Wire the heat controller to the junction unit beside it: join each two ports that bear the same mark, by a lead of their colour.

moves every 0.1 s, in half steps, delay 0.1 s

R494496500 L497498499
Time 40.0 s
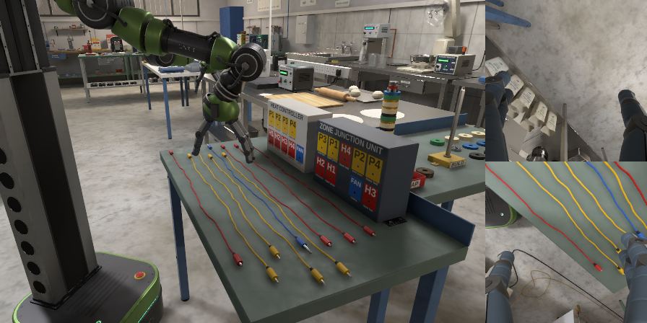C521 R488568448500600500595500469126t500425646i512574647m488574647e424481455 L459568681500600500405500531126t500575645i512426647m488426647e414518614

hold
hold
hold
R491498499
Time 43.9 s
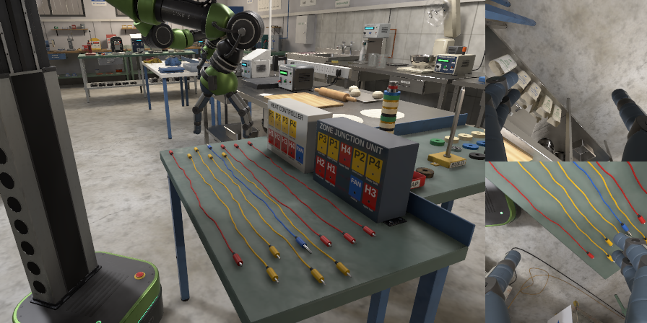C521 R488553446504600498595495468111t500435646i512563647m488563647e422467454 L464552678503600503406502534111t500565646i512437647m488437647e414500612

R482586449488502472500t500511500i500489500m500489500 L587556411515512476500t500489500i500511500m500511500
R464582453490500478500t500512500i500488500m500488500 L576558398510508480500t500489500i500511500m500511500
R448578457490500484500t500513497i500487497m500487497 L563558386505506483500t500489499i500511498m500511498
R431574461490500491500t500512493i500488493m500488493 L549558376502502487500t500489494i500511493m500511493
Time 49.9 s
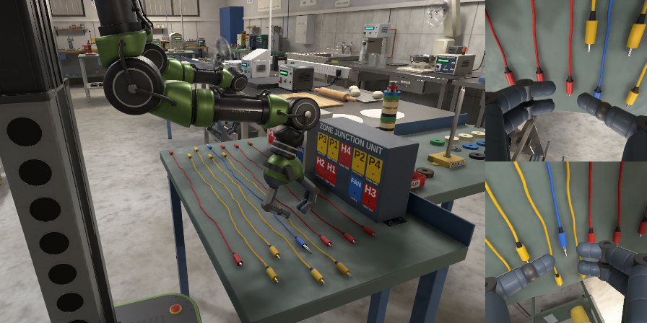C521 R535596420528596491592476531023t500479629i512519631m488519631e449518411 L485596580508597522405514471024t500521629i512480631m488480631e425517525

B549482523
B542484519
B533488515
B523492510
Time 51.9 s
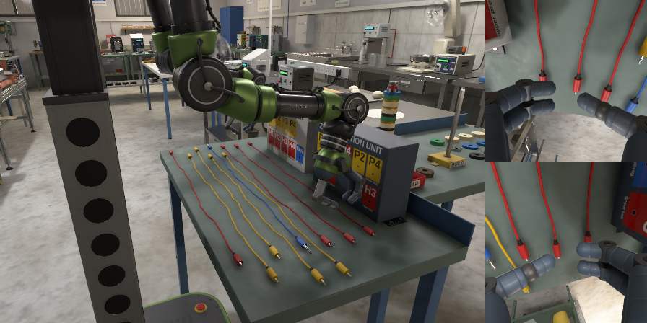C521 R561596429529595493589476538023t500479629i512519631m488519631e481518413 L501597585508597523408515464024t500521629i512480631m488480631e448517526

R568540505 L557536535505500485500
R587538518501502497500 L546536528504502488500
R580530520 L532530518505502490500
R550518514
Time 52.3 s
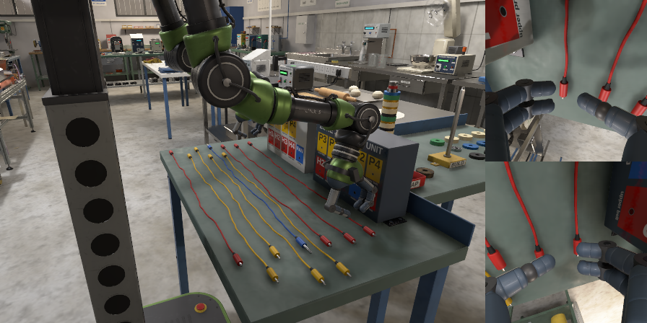C521 R571603429530595493589474538023t500479629i512519631m488519631e490517416 L509603591515596525409523465024t500521629i512480631m488480631e454514531

L503506501
hold
L495498498
hold
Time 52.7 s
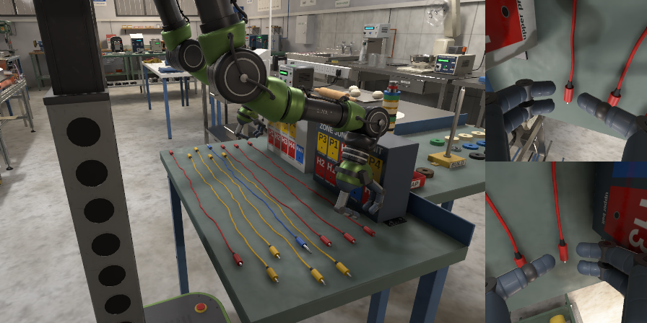C521 R576604431531595493589474537023t500479629i512519631m488519631e497516418 L511604591517595526410526466024t500521629i512480631m488480631e455514532

hold
hold
hold
R500500500 L500498500
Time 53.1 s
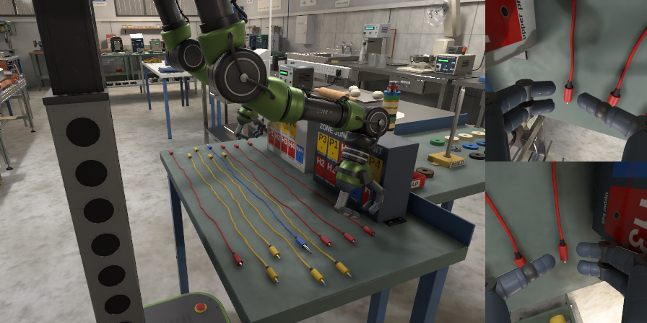C521 R576604431530595493589474537023t500479629i512519631m488519631e497515418 L511604591517595526410526466024t500521629i512480631m488480631e455514532

L500498500
hold
hold
Ri500501500
hold
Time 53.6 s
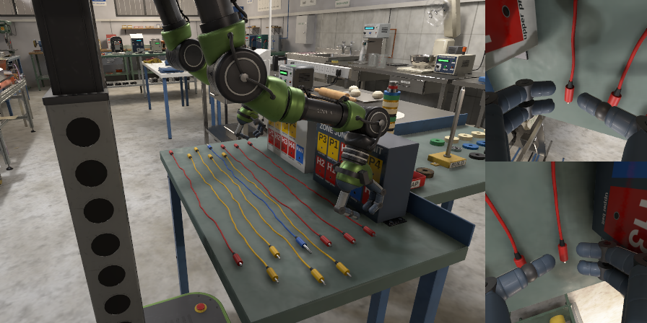C521 R576604431531595493589474537023t500479629i512519631m488519631e497515418 L511604591517595526410526466024t500521629i512480631m488480631e455514532

hold
R502504495 L496504506
R505510492498498501500 L495510515
R510522486 L495522521499498498500
R512534485 L493534522
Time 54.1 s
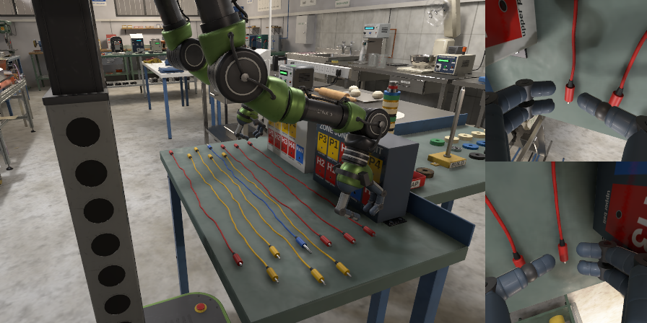C521 R576605430531595493589474538023t500479629i512519631m488519631e498515418 L511605593517595526410526466024t500521629i512480631m488480631e456514533

R512544485 L494544519
R510548488i500502500 L495548515
R509546490 L496544512
R508536493 L496536508
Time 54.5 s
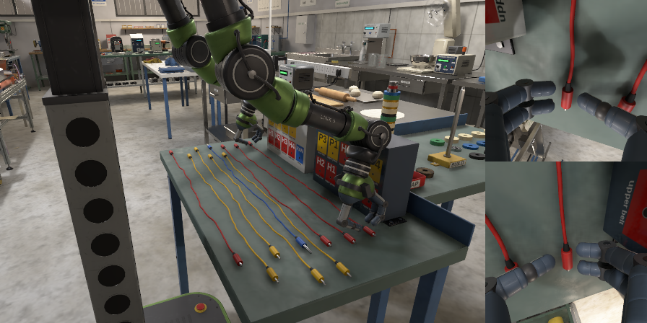C521 R577612428531595494588474539023t500479629i512519631m488519631e502514419 L510613596518595526410526465024t500521629i512480631m488480631e460511538

R507524495 L497522503
Rt500496503 L498518501
Rt500494505 L503514501t500506506
Rt500492507 Lt500508507
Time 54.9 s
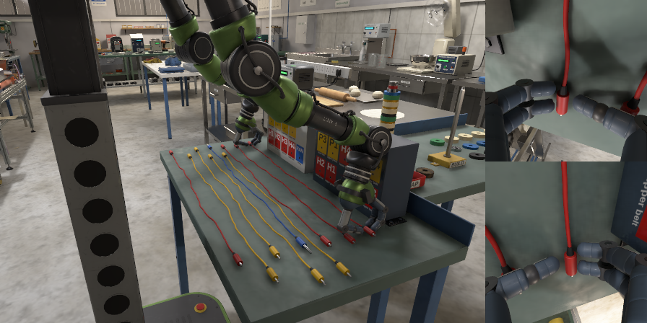C521 R578615427531595494588474539018t500484625i512520631m488519631e505513419 L509615596518595526410526465018t500515624i512480631m488480631e463509541

Rt500491508 Lt500510508
Rt500490509 Lt500511509
Rt500498506i500495500m500495500 Lt500502506i500505500m500505500
Rt500499505 Lt500500505
Rt500500504i500495500m500495500 Lt500500504i500505500m500505500
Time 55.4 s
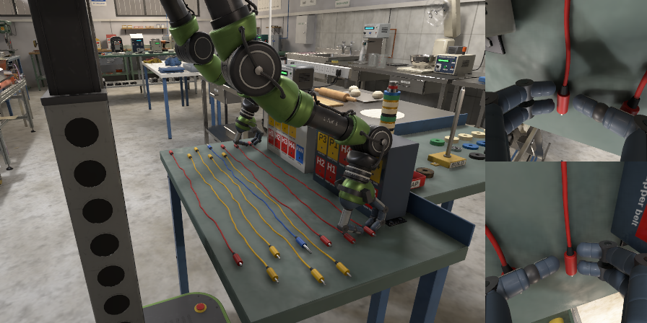C521 R578615427530595493589474539017t500485626i512519631m488519631e506513419 L509614596517595526410526465017t500515626i512481631m488481631e463509541

Rt500500504i500495500m500499500 Lt500500504i500505500m500505500
Rt500495505i500495500 Lt500505504i500505500m500500499
R501510502500500500500i500498500 Lt500505504i500500501m500501499
Rt500498502i500498499m500496498 Lt500501502i500502499m500503498
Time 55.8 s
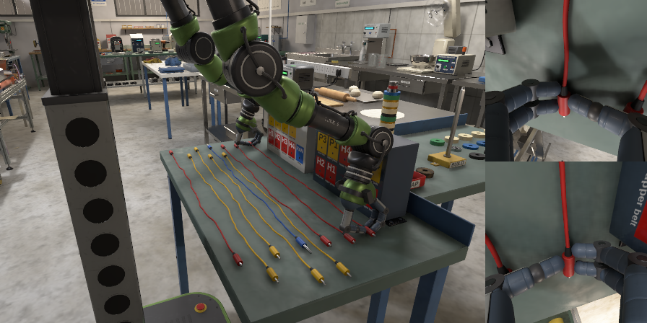C521 R578615427531595494588474539008t500489625i512514630m488516631e506513419 L510615597518595526410526465008t500511625i512486630m488485631e463509541

R500512500t500502500i500496497m500493497 Lt500497500i500504498m500507497
Rt500505498i500493496m500492496 Lt500495499i500507497m500508496
Rt500504499i500494497
Ri500494498 Lm500508497
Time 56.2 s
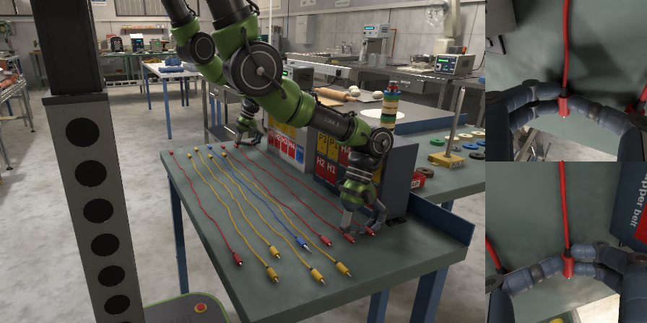C521 R578615427531595494588473539006t500490624i512513629m488514630e506513419 L510615597518595526410526465006t500510624i512487629m488486630e463509541

Rt500504500m500493497
hold
hold
R500500500 L497498497
R497490499498498501500 L497488497501502502500
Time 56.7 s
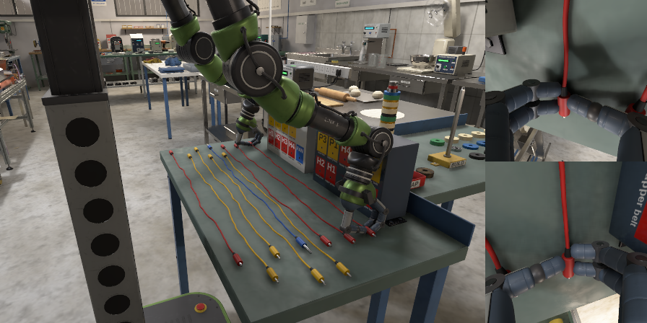C521 R579615427531595494588473539006t500491624i512512629m488514630e506513419 L510615597518595526410527465006t500510624i512487629m488487630e463509541

R489480498498490501500 L489480493501510502500
R477470495496480501500 L481470488501520502500
R460462502496468501500 L468462477501534502500t500497499i500505498m500506497
R446458509496458501500t500503499i500496498m500495498 L463456469501542504500
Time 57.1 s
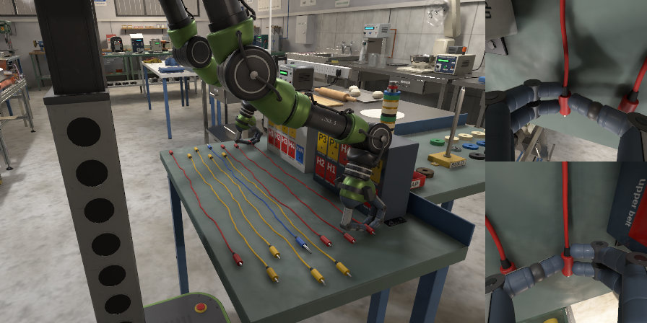C521 R577612427531595495586475545006t500489627i512512630m488513630e501514418 L509612596518595525408525471006t500511626i512488630m488487631e459512538

R440458524496452501500 L467456461501548504500t500496499
R441460536496450501500t500504499i500495498 L476460456503550503500
R442466553496450501500t500504498 L485468452503552503500t500495498i500505497m500507497
R445472565496450501500i500496498 L492472450503552503500i500505498m500506497
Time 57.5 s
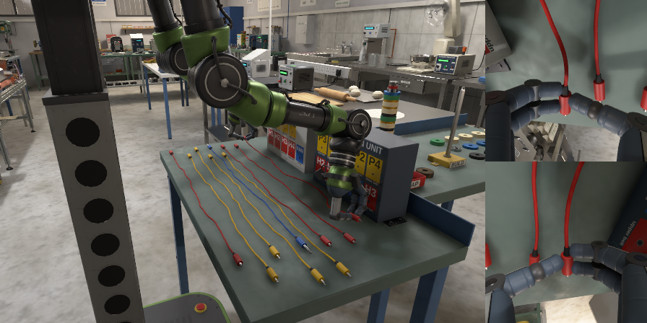C521 R568605432531595501571476566006t500489627i512512630m488513630e488517416 L504605590523595520403524497006t500511627i512488630m488488631e448516528

R444476575496450501500i500495498m500494498 L500476447501552504500
R445480584497450503500 L503480444501550504500
R445484590497450503500 L509484442501550504500
R449486595497450503500 L513488442501550504500
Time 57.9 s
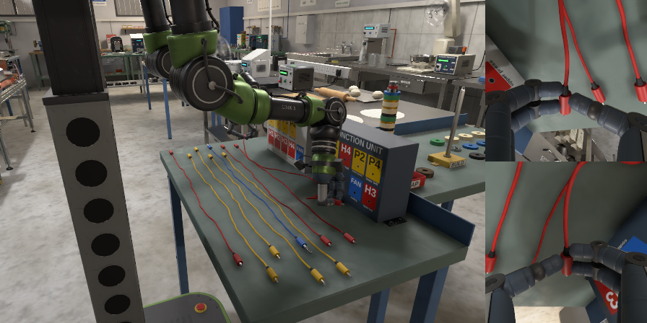C521 R559601444528596507550479584006t500489627i512511630m488512631e480518415 L504602581526596514406522525006t500511627i512488631m488488631e441518520

R452490598496448501500 L518490443501552504500
R456492603496448501500 L522494443501552504500
R461496603499448503500 L525496446501552504500
R464498602499450503500 L526500448501550504500
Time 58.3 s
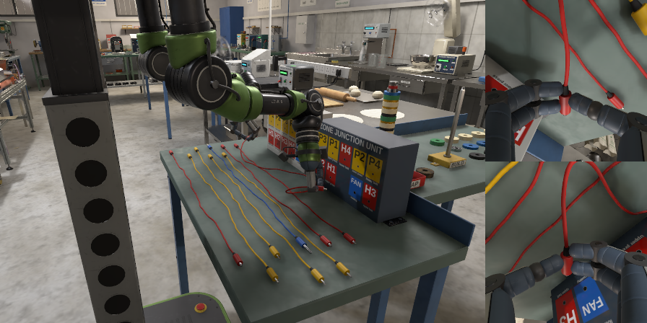C521 R551600461525596512524482595006t500489627i512511630m488512631e479518416 L507600572526596507417519552006t500511627i512488631m488488631e436518516

R469502598499450503500 L529502451501550502500
R474504594496450501500 L531504457503550501500
R482506585496450501500 L533506463503550501500
R488506579496450501500 L533508469501550504500
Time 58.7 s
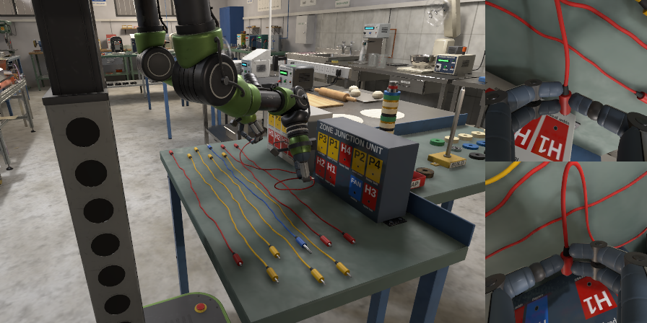C521 R546600477519597517496484599006t500489627i512511630m488512631e482518421 L512601564526597501434517574006t500511627i512488631m488488631e435519515

R496508565497452503500 L532510476501550504500
R501510555497454503500 L532510482501548504500
R506510540499458503500 L526510489501542502500
R508508527498464501500 L521508494501536502500
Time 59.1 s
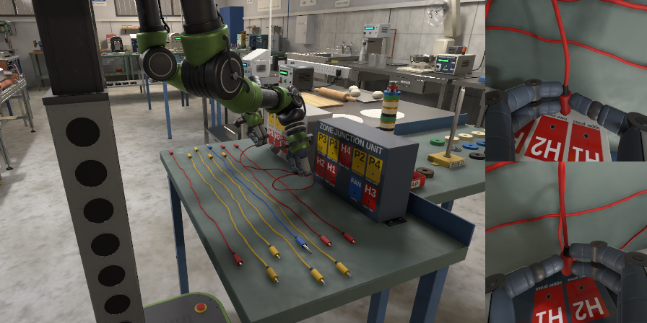C521 R546602488513597519470486594006t500489627i512511630m488512631e485516427 L517602560523597495457515589006t500511627i512488630m488488631e436518515

R507506514500472500500 L515506499500526500500
R507504508500482500500 L511504500502518499500
R505502502500490500500 L504500501502510499500
L502500499
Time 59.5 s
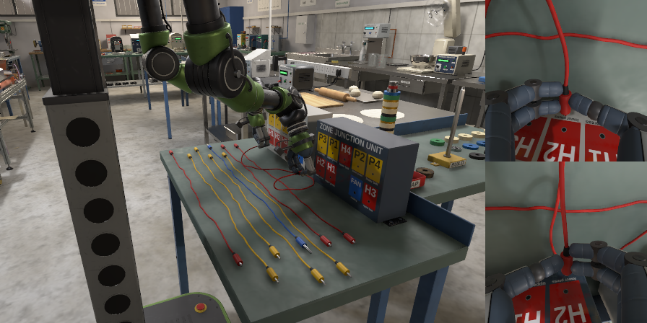C521 R547603491509598520455486588006t500489627i512511630m488512631e487516430 L520604560521597492471515595006t500511627i512488631m488488631e438518516

hold
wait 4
L497498497
R497498499
L497498497
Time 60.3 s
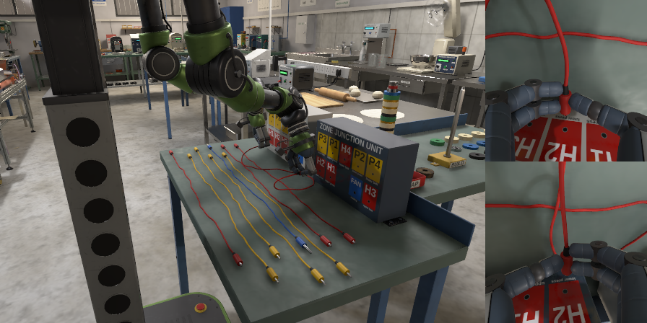C521 R547603491509598520455486588006t500489627i512511630m488512631e487516430 L520604560521597492472514595006t500511627i512488630m488488631e438518516

hold
hold
R506500500t500509495i500492495m500491494 L507498502t500491495i500508495m500509495
R516502503501500497500t500513492i500488493m500487492 L514500503499500503500t500487491i500512493m500513493
R525502506t500514491 L524500508t500487491
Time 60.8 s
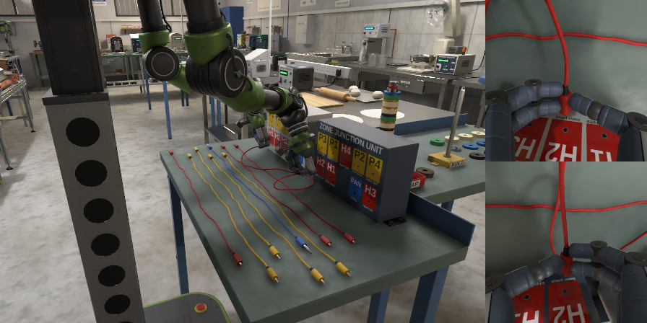C521 R548603491509598520455486588005t500489627i512511630m488512631e487516430 L521604560521597492472514595005t500511627i512489630m488488631e438518516

R529502509 L527502509499502504500
R531502508501500497500 L529500511499502503500
R531500510 L527500509
R526500508 L524498508
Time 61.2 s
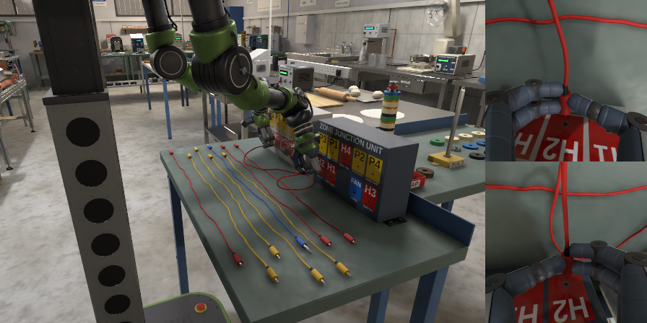C521 R553604493510597521454486588004t500491626i512511630m488512631e490515433 L525604561519598491472514595004t500510626i512489630m488488631e443518518

R522498507 L520498508
R517498507 L517498507
R517498505 L517498507
R517498505 L517498507
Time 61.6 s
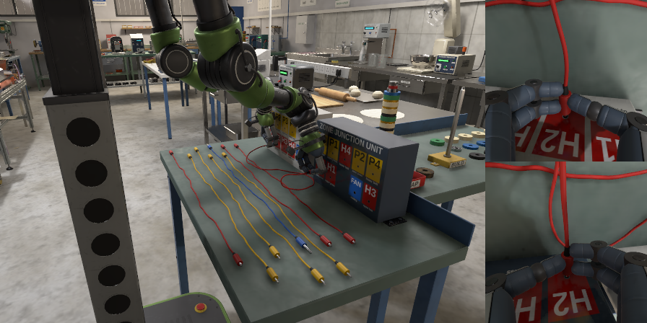C521 R556604494511597521454486588004t500491626i512511630m488512631e493513435 L529604563519598490472515595004t500510626i512489630m488488631e448517520

R517498507 L517498507
R520498508t500513492i500487492m500486492 L522496507t500486491i500514492m500515491
R522498509t500515490i500485491m500484490 L524498508t500484489i500515491m500516490
R525498510t500516488i500483490m500483489 L527498509t500483487i500517489m500518488
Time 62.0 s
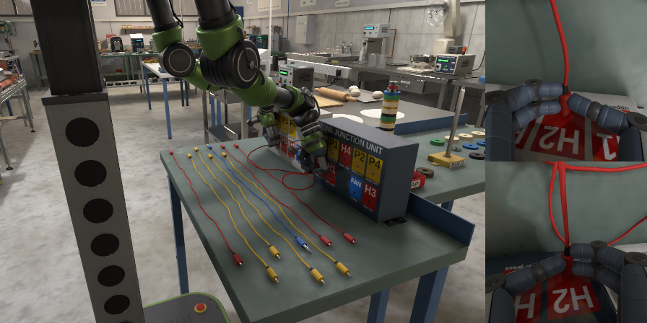C521 R558604495510597520454486588004t500491626i512511630m488512631e495512437 L530604563518598490472515595004t500509626i512489630m488488631e450517521

R528498513t500517487i500482489m500482488 L532498512m500518489
hold
L527496509
R511496507 L514496503
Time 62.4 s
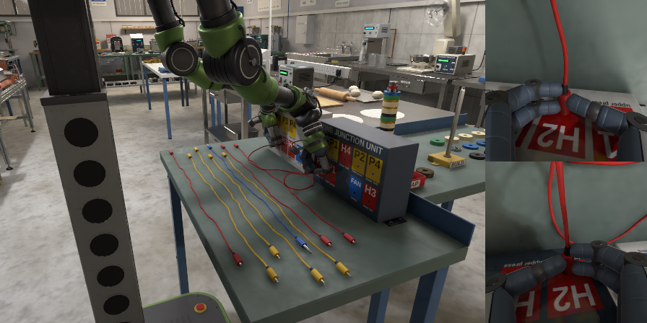C521 R559604495510597520454487588004t500491625i512512631m488513631e497511439 L531605564518598490472514595004t500509625i512488630m488488631e453516522

R501496504 L504496501
R496496499 L499496498
R492496496 L494496496
R492496496 L494496496
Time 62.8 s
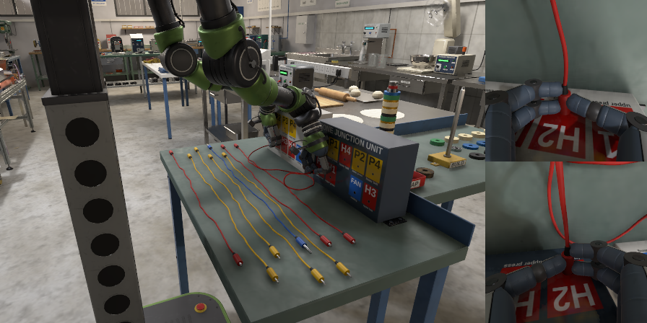C521 R559604495511597521454487588004t500491625i512511631m488512631e496512438 L531604564519598491472514595004t500509625i512489630m488488631e451516521

hold
Rt500516489i500484490m500483489
Rm500482489
Rt500517487i500483488m500481488
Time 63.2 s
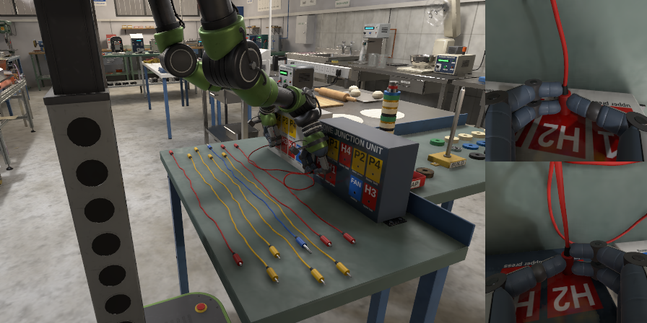C521 R559604495511597521454486588004t500491626i512511631m488512631e495513437 L531604564519598491472515595004t500509625i512489630m488488631e450517521

hold
Rt500515489i500485490m500484489 Lt500486490i500515490m500516490
R495498498t500505496i500494495m500493494 Lt500495497i500506495m500507495
R497498497t500493502i500505499m500504498 L497498497t500507503i500495499m500496499
Rt500488504i500508500m500508500 Lt500512504i500491500m500492500
R499500498t500488504i500509501m500509501 Lt500512504i500491501m500491500
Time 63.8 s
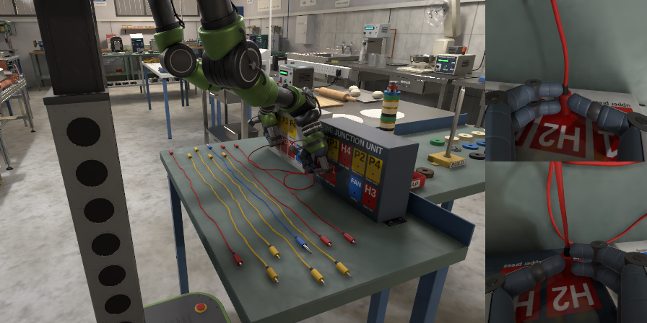C521 R559604495511597521454486588006t500489626i512512630m488513630e495512437 L531604564519598491472515595006t500511626i512488630m488487630e450517521

Ri500506501m500506501 L500500500i500494501m500494500
R497494497t500498500i500502500m500502500 L495494498500498500500t500502501i500498501
R486484490500504500500 L485484495501496502500m500500501
R474476480500512500500t500501500 L471474489501488502500m500501501
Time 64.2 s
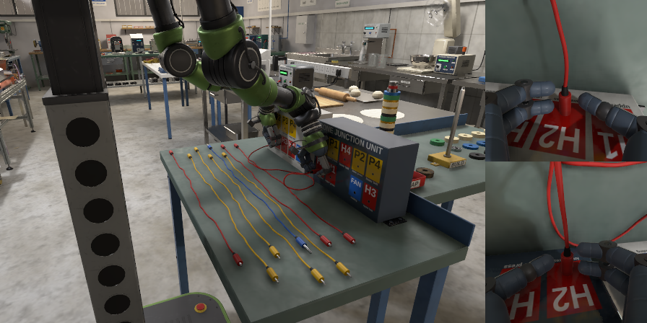C521 R559604495511597521454486588025t500478630i512520631m488520631e495512437 L531604564519598491472515595025t500522630i512480630m488479630e450517521

R468470469498522501500 L462468488503478501500
R468468458498534501500 L454468491503466501500
R471468449498542501500 L452468496503458501500
R476472440498546501500 L452472502501454502500
